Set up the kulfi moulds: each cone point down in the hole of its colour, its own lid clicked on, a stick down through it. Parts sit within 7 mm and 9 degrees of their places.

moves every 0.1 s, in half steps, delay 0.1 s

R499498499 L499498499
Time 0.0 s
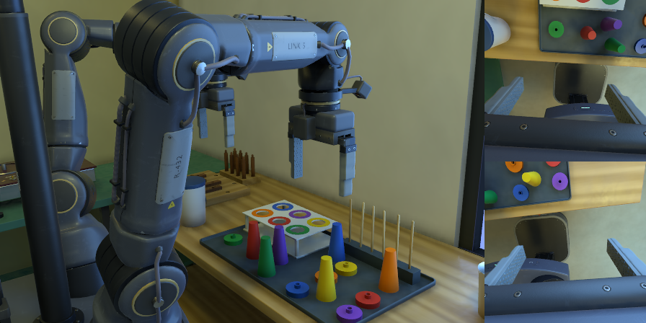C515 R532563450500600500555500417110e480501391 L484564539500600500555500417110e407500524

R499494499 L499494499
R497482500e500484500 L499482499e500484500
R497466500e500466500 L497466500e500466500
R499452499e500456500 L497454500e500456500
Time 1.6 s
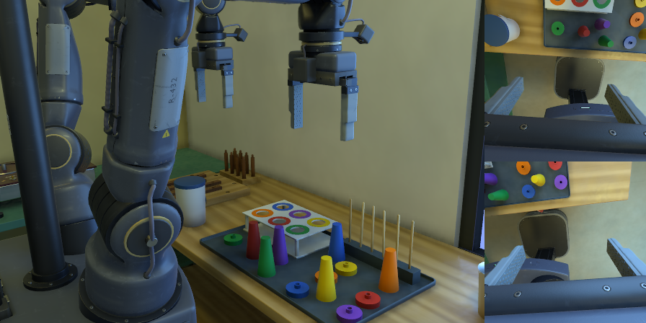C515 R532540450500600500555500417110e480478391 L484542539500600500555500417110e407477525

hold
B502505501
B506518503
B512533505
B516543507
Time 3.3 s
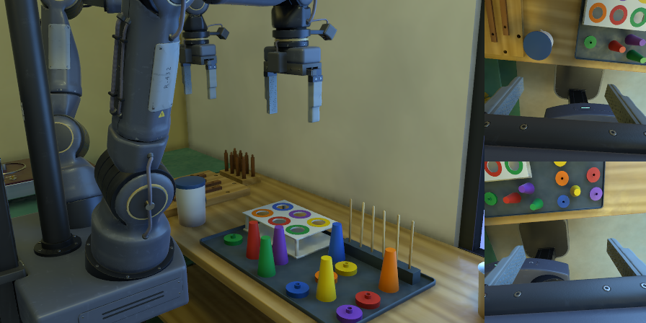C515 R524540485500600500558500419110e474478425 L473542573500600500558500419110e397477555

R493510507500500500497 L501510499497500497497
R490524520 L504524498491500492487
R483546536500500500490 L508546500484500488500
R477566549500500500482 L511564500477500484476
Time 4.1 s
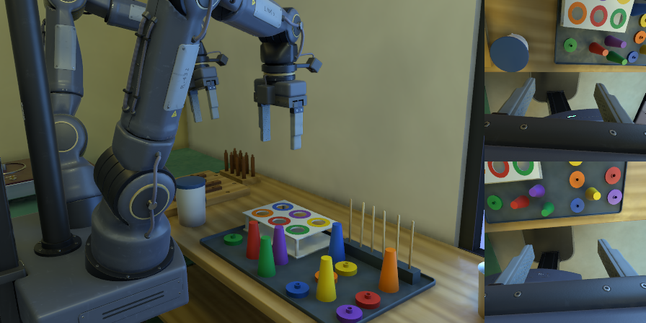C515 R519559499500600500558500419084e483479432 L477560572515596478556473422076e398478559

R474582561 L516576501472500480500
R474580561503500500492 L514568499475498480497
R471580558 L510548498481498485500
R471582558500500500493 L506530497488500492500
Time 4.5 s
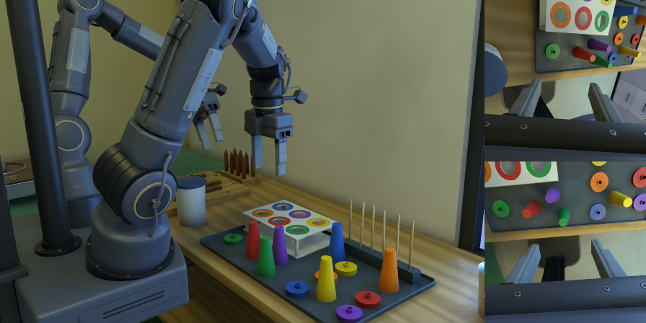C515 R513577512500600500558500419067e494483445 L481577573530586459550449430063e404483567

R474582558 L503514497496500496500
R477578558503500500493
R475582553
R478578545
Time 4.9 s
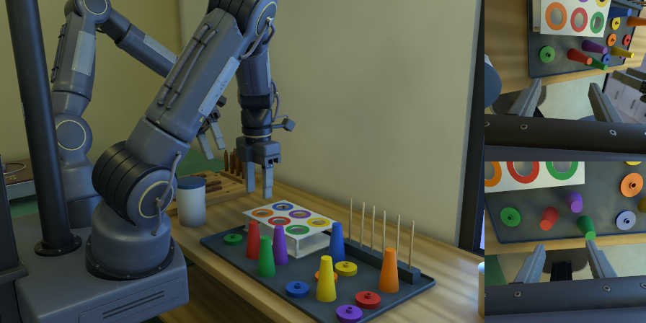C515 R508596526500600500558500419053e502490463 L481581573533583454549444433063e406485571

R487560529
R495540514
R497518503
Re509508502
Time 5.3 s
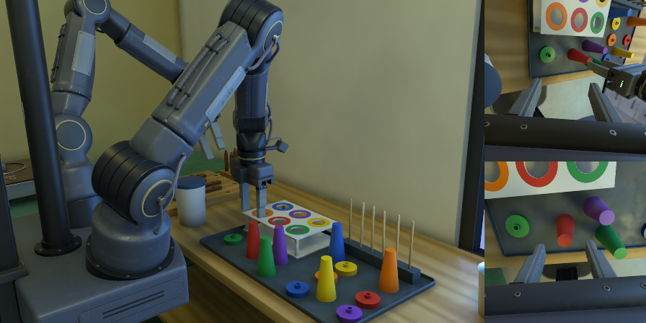C515 R505609533500600500558500419053e505496476 L481581573533583454549444433063e406485571

hold
hold
hold
hold
hold
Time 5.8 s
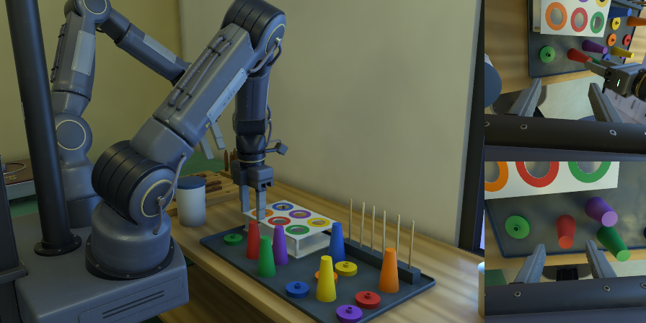C515 R504610533500600500558500419053e506497476 L481581573533583454549444433063e406485571

R498498496 L498496496
hold
hold
hold
R499512499
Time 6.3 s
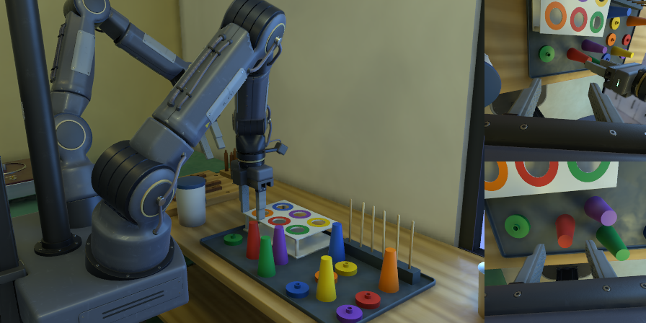C515 R504610533500600500558500419053e506497475 L481581572533583454549444433063e406485571

R499528499
R500542500
R499550499
R500548497
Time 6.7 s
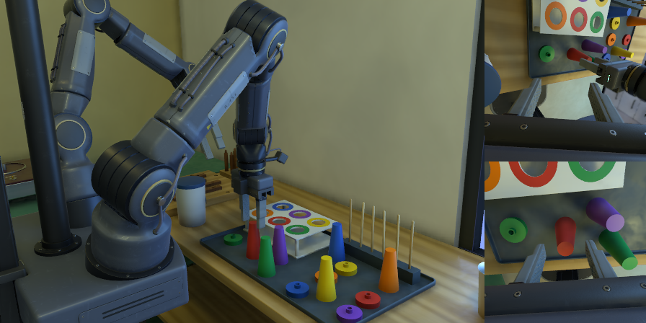C515 R504617533500600500558500419053e507500479 L481581572533583454549444433063e406485571

R499534499
R499516499
R499504499
hold
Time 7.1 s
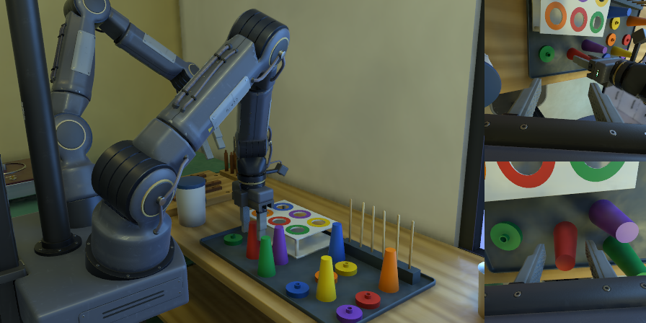C515 R504623533500600500558500419053e509504483 L481581572533583454549444433063e406485571

R500498497500500500473
hold
hold
R499500499
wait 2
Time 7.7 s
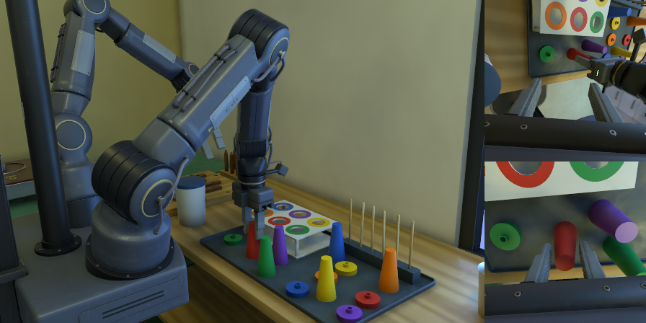C515 R504623533500600500558500419030e509504483 L481581572533583454549444433063e406485571

hold
R499500499500500500496
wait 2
R500482497 L501498496499502499500
R500464497501500501500 L504498490496502496500
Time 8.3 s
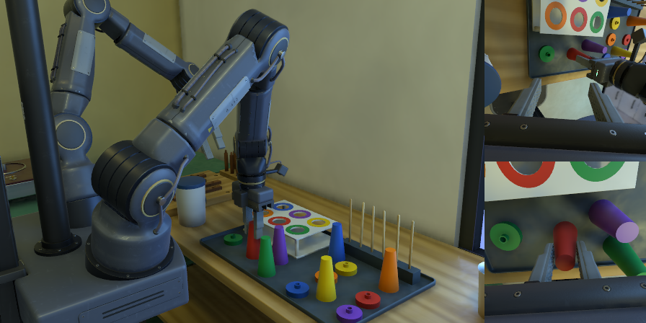C515 R504623533500600500558500419029e509504483 L481581572533583454549444433063e406485571

R503448494510500507500 L508500483493500493500
R507440493520500513500 L513500477487500491500
R511450491526500519500 L519500471484500488500
R511466491531500523500 L523502469482500487500
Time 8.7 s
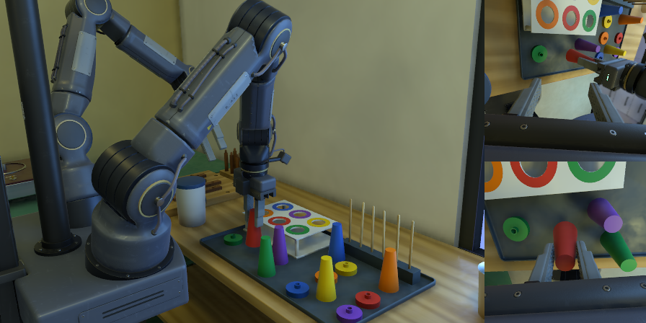C515 R505613532495600508558509419029e510499473 L483581569536578449545438436063e407486572

R509476490531500523500 L523502467481500485500
R509478490531500523500 L523500467480500484500
R509478490531500523500 L521500468478500485500
R511476488531500523500e540548409 L521500468480500487500
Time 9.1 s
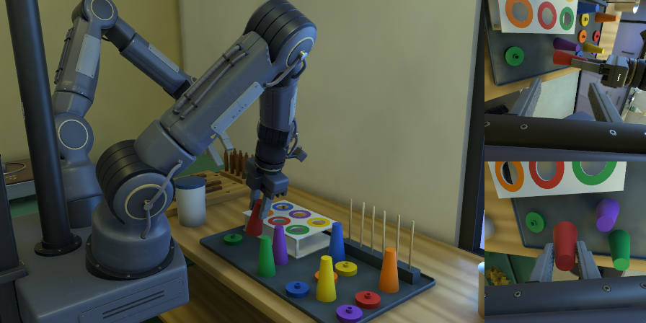C515 R508607530479593530554537424029e517501453 L488581563544566439538424446063e409489577

R511474488531500523500e536556408 L521500468481500485500
R511474488531500523500e532562410 L520500467481500485500
R511474488531500523500 L520500467481500485500
R511474488531500523500 L520500469481500485500
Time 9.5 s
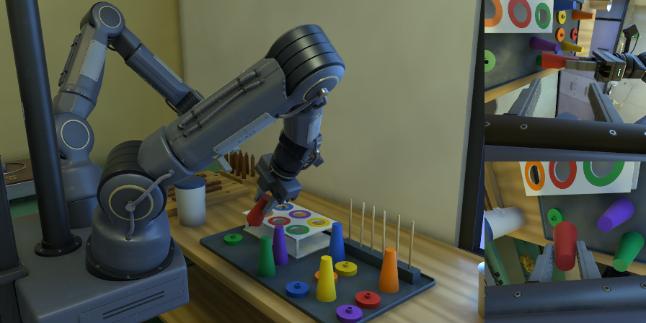C515 R510602528464579550546561436029e525512433 L493582556550551430529414459063e412495583

R511474488532500521500 L520502469478500485500
R511472488532500521500 L520500469478500485500
R512472487531500523500 L521500471481500485500
R512470487529500521500 L520500469481500485500
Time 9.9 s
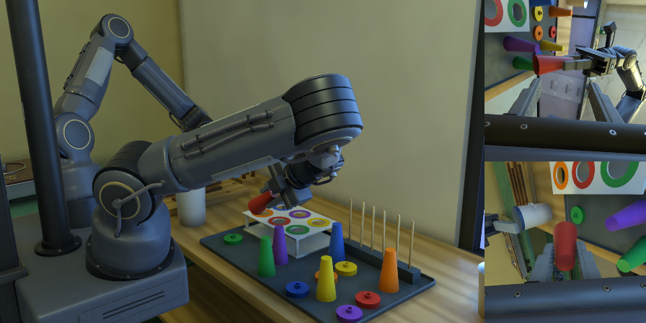C515 R513596525453558566534581453029e528528417 L498582549554533423519406473063e415503590

R512472487529500521500 L519500471481500485500
R512472487531500523500 L519498471481500485500
R512470487531500523500 L519498471481500485500
R511470485531500520500 L519500468481500485500
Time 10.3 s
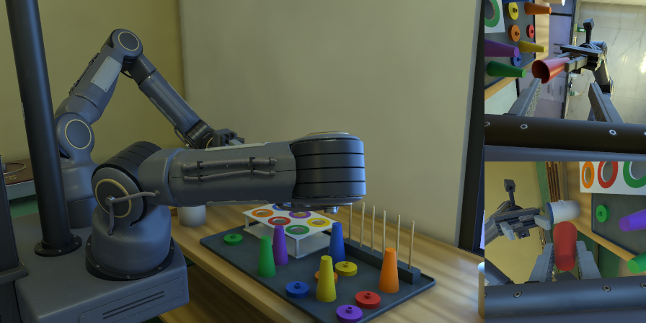C515 R516590523445533577519594473029e528545406 L503582543557516419509401487063e419513596

R511472485531500520500 L525500461484500488500
R511474488528498520500 L532500453488500492500e540540504
R501480499519500515500 L533500452493500496500e539526496
R492488509512500508500 L528500458
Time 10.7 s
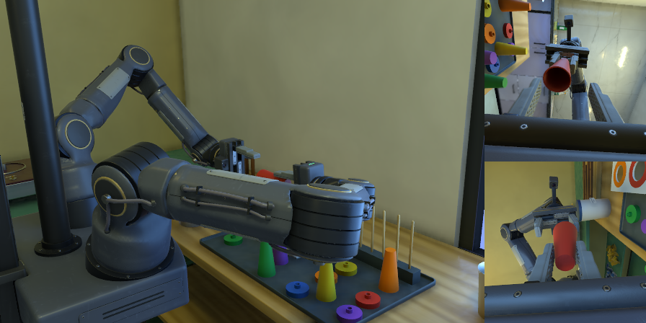C515 R519584520442507581504600495029e526560401 L509582534558501418500400499063e426523600

R491494510504500504500 L516498471
L509498481
hold
hold
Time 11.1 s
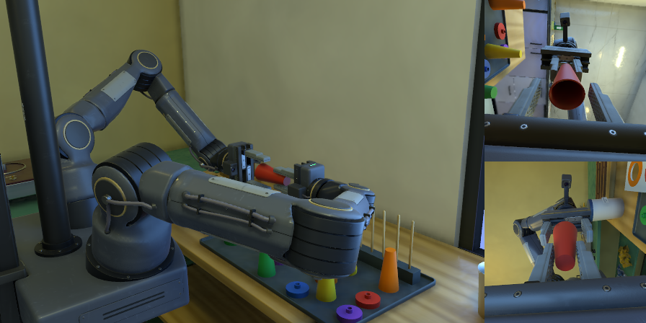C515 R518582521442500581500600500029e526564402 L514582527558499418499400500063e431526598

hold
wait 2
R496500502 L496498502
hold
hold
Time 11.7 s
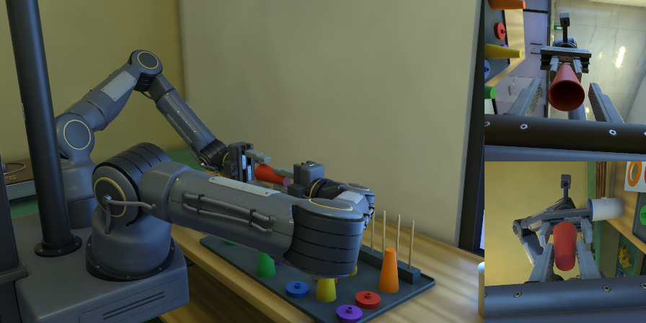C515 R518582521442500581500600500029e526564402 L514582527558500418500400500063e431526598

R497498500
hold
L497498500500500500475
hold
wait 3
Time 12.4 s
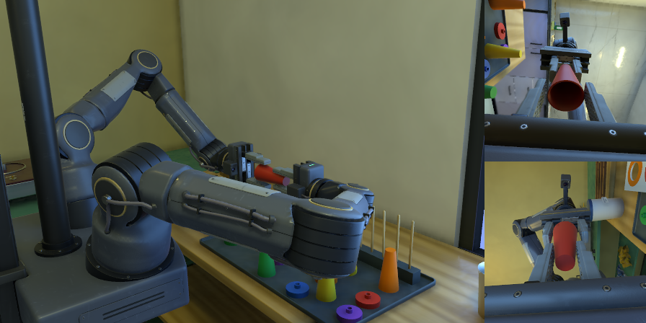C515 R518582521442500581500600500029e526564402 L514582527558500418500400500044e431526598

hold
R497498500500500500523
L499500499500500500495
hold
hold
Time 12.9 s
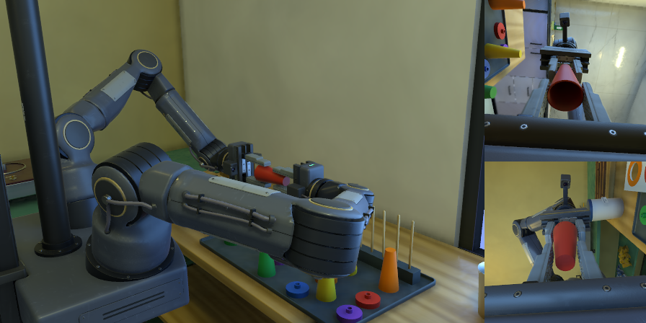C515 R518582521442500581500600500039e526564402 L514582527558500418500400500042e431526598

hold
hold
R500498497 L496498502
R508498486 L488498513
R517500475500500497500e492498488 L481500526504500501500
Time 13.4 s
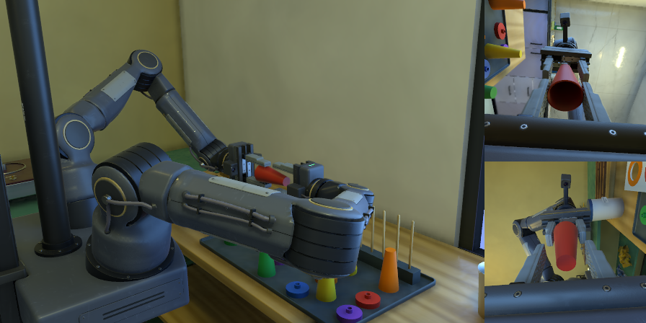C515 R518582521442500581500600500052e526564402 L514582527558500418500400500042e431526598

R529506472493500490500e495480490 L486506530513500509500
R534514477482502484500e500456497 L494510527523500516500e494474489
R531518493475504480500e506438508 L504514522528500520500e500440467
R523520508474504476500e511432521 L506514520529498521500
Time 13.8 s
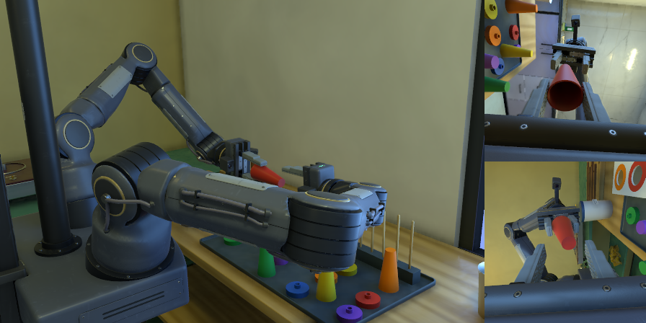C515 R525584516443509582506600493052e525559400 L512584533557511419506401491042e427520598

R523520513472504474500e511434526 L511512515532500521500
R523520513471504473500 L509514517532500521500
R522520512472504474500 L508516515529500521500
R522520512472504474500 L508514515529500521500
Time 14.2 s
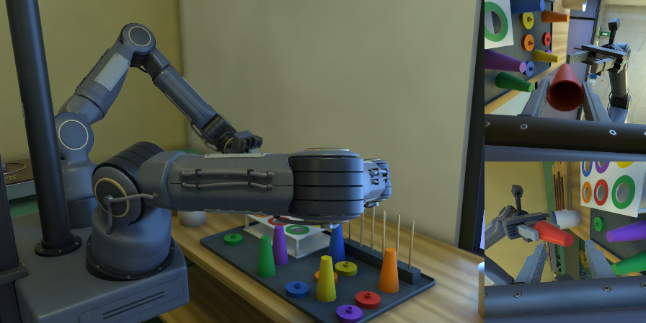C515 R530589518449536578524593472052e527545405 L514587537553538425522408469042e430507587

R523518510472504474500 L509512517532500521500
R523518510472504474500 L508514518532500521500
R523520510471504476500 L508512518531500520500
R523520510469504474500 L506512520529498521500
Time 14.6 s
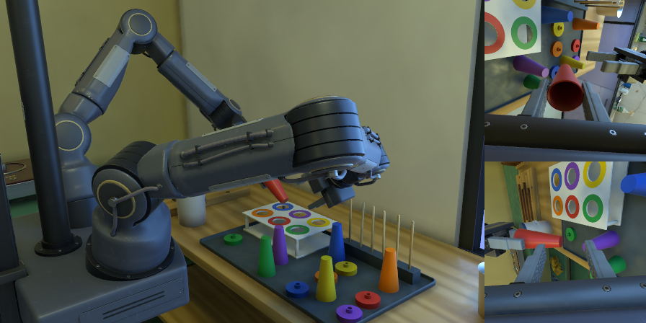C515 R536593520461560569539579453052e527530413 L516591541545562436536422449042e434499576

R524518509471504473500 L506512520531498523500
R524516509472504474500 L505512518531500523500
R526516507472504474500 L505510518532500521500
R526516507472504474500 L506510520532500521500
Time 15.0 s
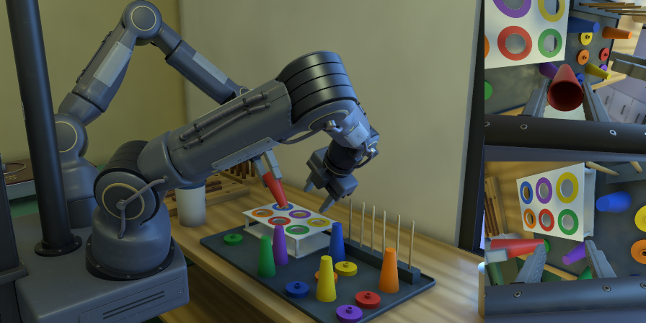C515 R541598523476580555551559437052e526518426 L518594545533582453547442434042e440494563

R526514507472504474500e490466564 L506510520529500521500
R526514507472504474500e490472564 L504510520529500521500
R526514507471506473500e489474568 L505510521531500523500
R526514507471504473500e487478573 L505510521532500521500
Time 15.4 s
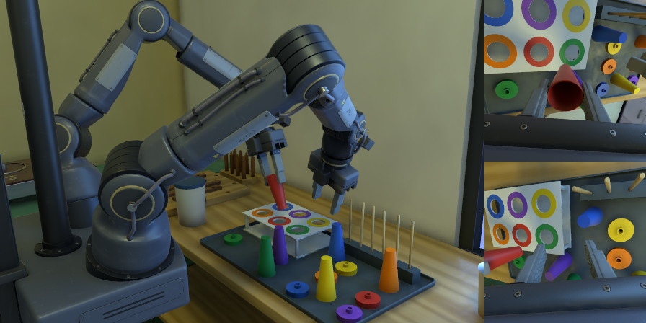C515 R548602524493593537557534425052e524510439 L520596549519594473555467423042e447494549

R523518508474504476500 L504514520529500521500
R521524506475504477500 L504518517526500519500
R517528505481502482500 L502524513520500513500
R509528502488502489500 L500528508512500508500
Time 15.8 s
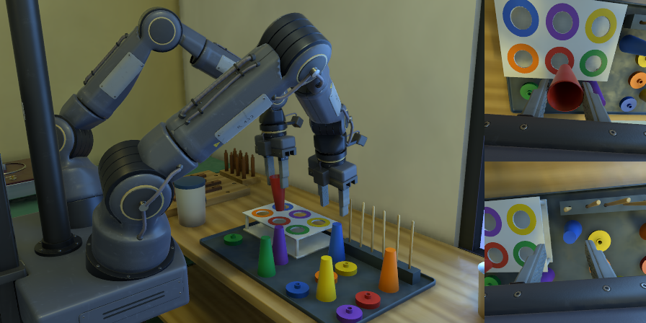C515 R554606526512598517559507419052e521506454 L522599554503600495558494419042e456498538

R501516501 L499518504
R497504500
hold
hold
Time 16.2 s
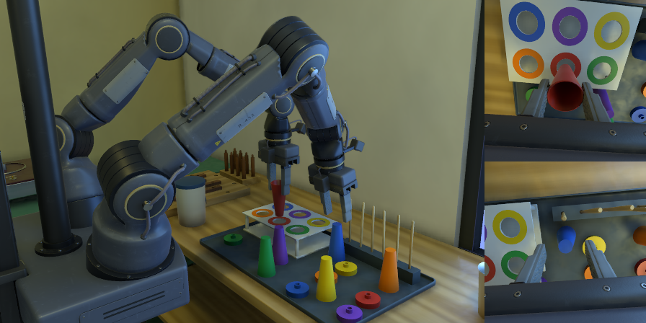C515 R555610526517598512558500419052e521507459 L522603555500600500558500419042e459501535

R497512500 L497510497
R497528500 L497526497499500499500
R497544500 L496544499
R497550500 L497554500
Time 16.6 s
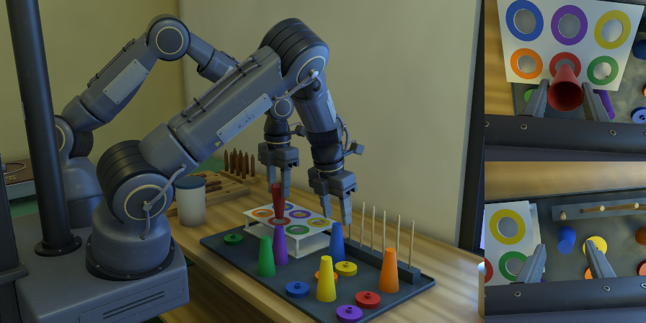C515 R555613526516598512558500418052e522509460 L522606554500600500558500419042e460503536

R496546499 L497552500
R497532500 L496538499
R497516500 L496526499
L497520500
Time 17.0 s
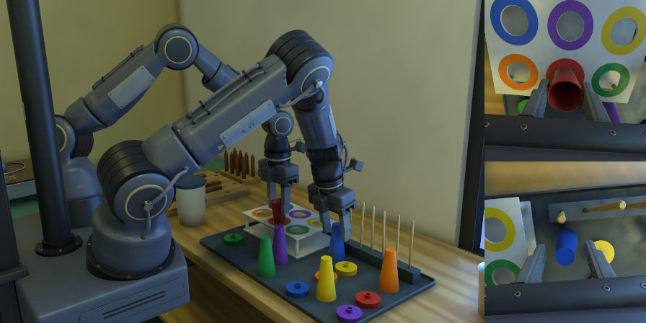C515 R555623526516598512558500419052e524513464 L522617554500600499558499419042e464508537

hold
L497502500
R499496499500500500474 L497500500500500500521
hold
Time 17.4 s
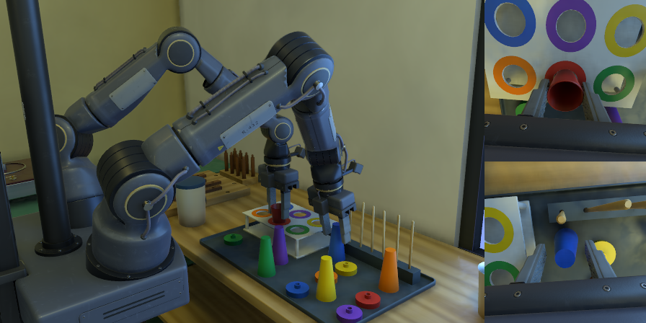C515 R555624526516598512558500419052e525514464 L522620554500600499558499419042e465509537

hold
hold
hold
hold
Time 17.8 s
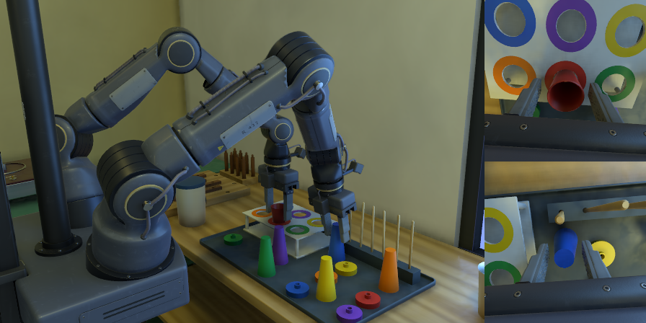C515 R555623526516598512558500419036e525514464 L522620554500600499558499419063e465509537

hold
hold
R497500500501500499496
R497498500 L499496499
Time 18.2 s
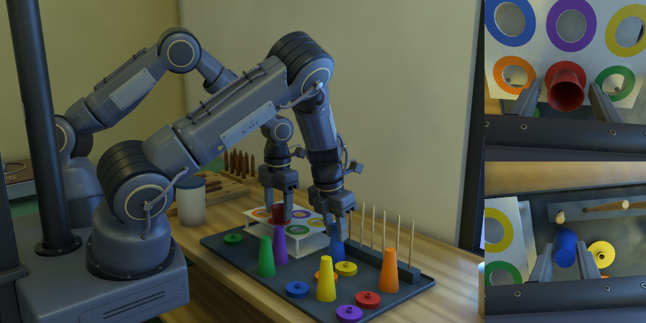C515 R555623526516598512558500419029e525514464 L522620554500600499558499419063e465509537

R497488500 L499486499
R497470500 L497472500
R490444499506500505500e494482465 L494454497493500496500e480474506
R483422498512500511500e495476441 L491442492485500489500
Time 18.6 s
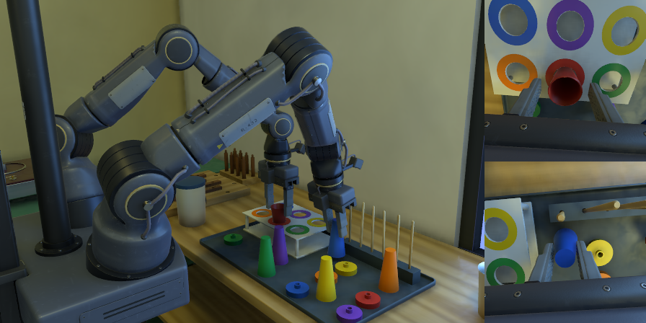C515 R554619526516598513558501419029e524512463 L522616554500600499558499419063e464508537

R476428497520500516500 L491446486478500482500
R469454498528498520500 L489466485472500480500
R467476497531498523500 L489480485471500479500
R467480497532500524500 L489482485469500477500
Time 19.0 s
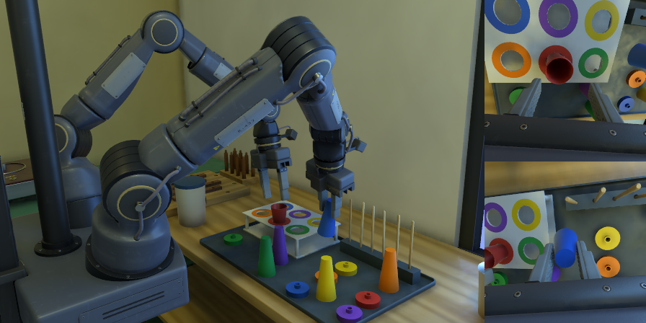C515 R549607525504595529557522421029e523508449 L520606551513597481557477421063e455499544

R467478497532500521500 L488480484471500479500
R467478497532500521500 L487478485471500479500
R466478496531500523500 L485476484468500479500
R467478497531500523500 L485478484468500479500
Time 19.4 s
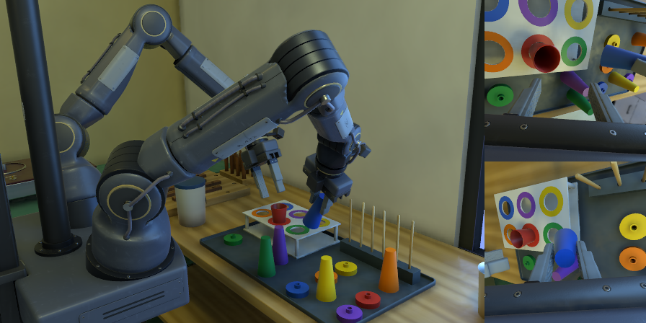C515 R543602525489585551551549429029e525512433 L518602548529587460551451429063e446497560

R469476496531500523500 L487478485469500477500
R467476494532500524500 L487476485469500477500
R467476494531498523500 L487476485471500479500
R469476496531500523500e503578438 L485476486471500479500
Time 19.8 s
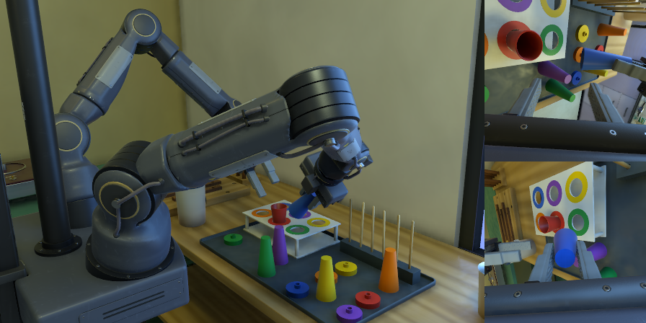C515 R536597524475568569540572444029e526523417 L515597544542570442541428443063e437499575

R469474496531500523500 L485476486471500479500
R469474493533500523500 L484476485468502479500
R470474491532500521500 L485474486469500477500e476538546
R470474491531500523500 L484474488469500477500e476540546
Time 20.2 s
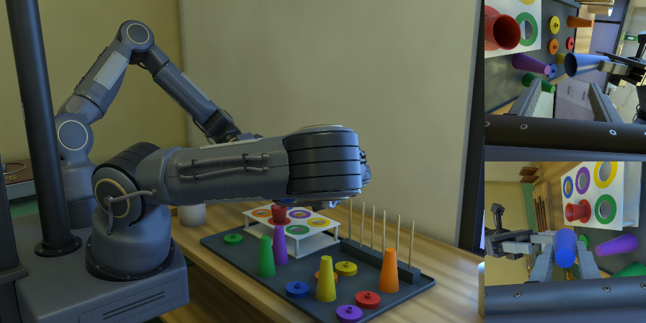C515 R530592522466544583527589463029e525539404 L512592541551548428528412461063e429506587

R470472491531498523500 L484474488471500479500
R470472491531498523500 L483474489469500477500
R470474491531500523500 L483474489469500477500
R471474493529500521500 L484474488471500479500
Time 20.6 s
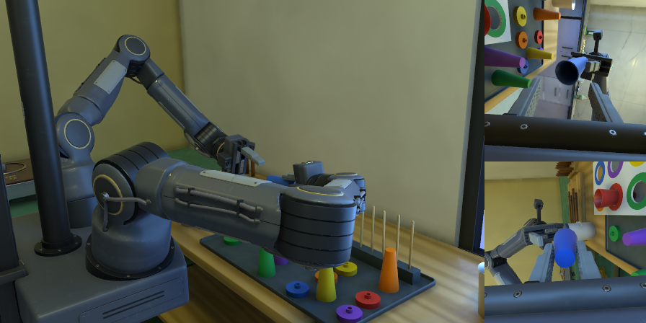C515 R524586520460518590511598485029e522557396 L509586539557521421512402483063e424516597

R473480500523500516500 L499478472475500483500
R476486511513500509500 L521484451482500487500
R484494512507500504500 L529492448490500493500
L525496458
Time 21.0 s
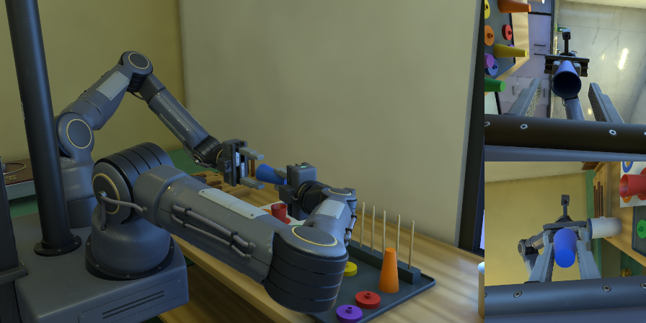C515 R519582521460500591500600500029e519571393 L511582531559501419500400499063e424527602

L515498475
hold
hold
L497498500500500500475
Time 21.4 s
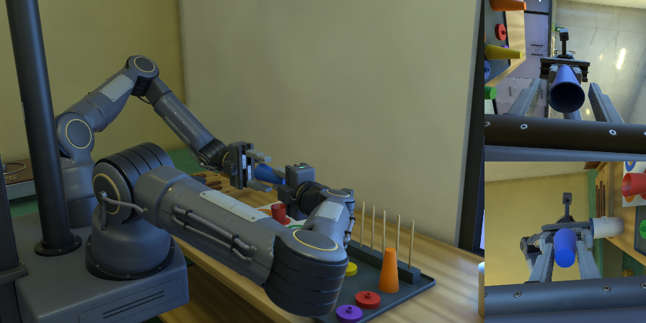C515 R518582522460499591500600501029e519572394 L514582527559500419500400500063e428530602

hold
hold
L497500500
R497498500500500500523
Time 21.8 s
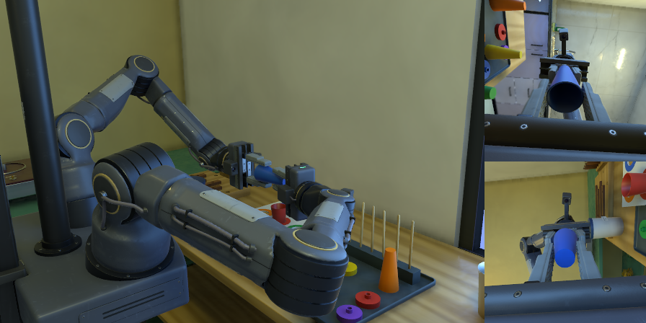C515 R518582522460499591500600501029e519572394 L514582527559500419500400500042e428530602

hold
L497500500500500500495
hold
hold
hold
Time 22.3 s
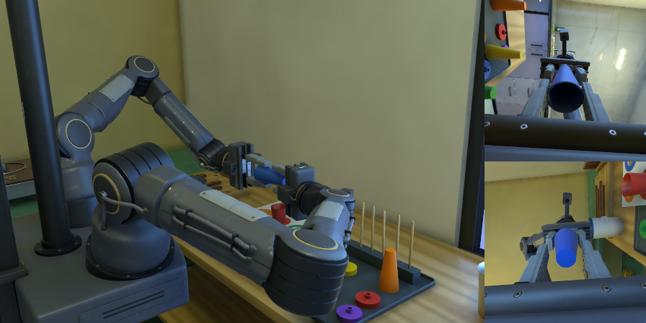C515 R518582522460500591500600500051e519572394 L514582527559500419500400500042e428530602

R499498499 L497498500
R502498489 L491498510
R510500474 L482498522
R513504468491500495500 L484502535509500505500
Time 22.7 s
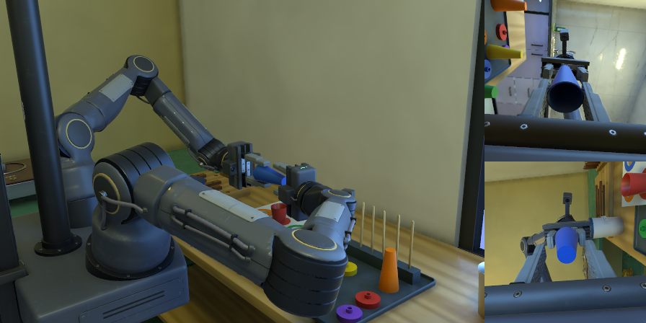C515 R519582520460499591500600501052e518572393 L513582529559500419500400500042e427530602

R510510471481498488500 L493508543522502515500
R504518484474496484500 L505510542528502520500
R499520501470496483500e519422518 L511512538529500521500e503464479
R495520512467496480500 L514512538532500521500e514438456
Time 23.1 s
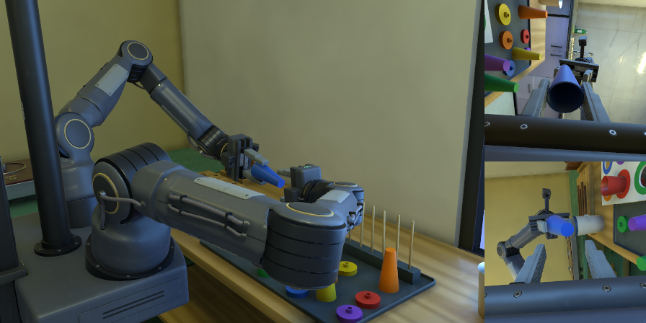C515 R521585515459517590509599485052e518561391 L513584537557520420511402484042e425520598

R493520513467496480500 L511510538532498521500e524430441
R493520510468496481500 L511508535531500520500e523444445
R493520510468496481500 L511512538529500521500e522458452
R495520512467496480500 L513510539531500523500
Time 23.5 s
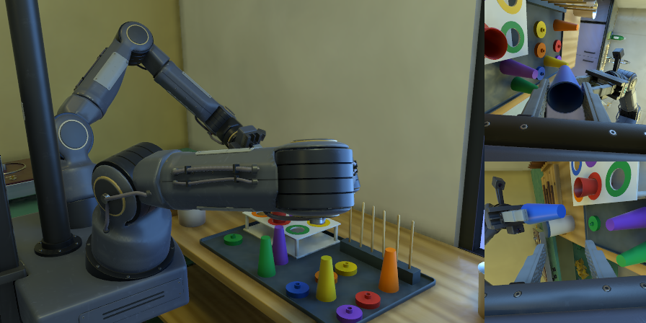C515 R520590518460544581523590462052e522542398 L516587546552546428526411462042e428507588

R496518510467496480500 L512510541532500521500
R495518509468496481500 L510510539532500521500
R495518509467496480500 L510510539531498523500
R496518507467498480500 L510508539529500521500
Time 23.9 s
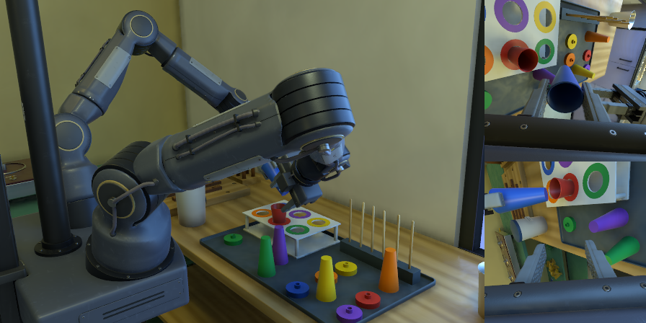C515 R520595520466568565536574443052e523523411 L519590554542570442540428443042e434500578

R497516506467498480500 L510508539531500523500
R497516506468496481500 L510508539532500521500
R499516507467496480500 L510508539532500521500
R497516506467496480500 L509508541529500521500
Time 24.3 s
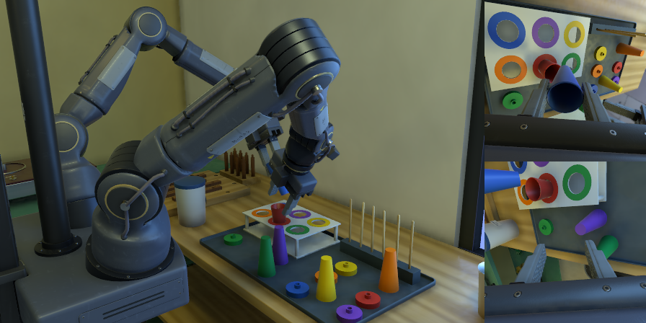C515 R520599522476586546547552428052e521508428 L522592563529587460550451429042e441498568

R496514507467496480500 L509508544531500523500
R497514506468496481500e492484574 L509506541532500521500
R497514506467496480500e493490575 L509506541532500521500
R497518506468496481500 L507518539529500521500
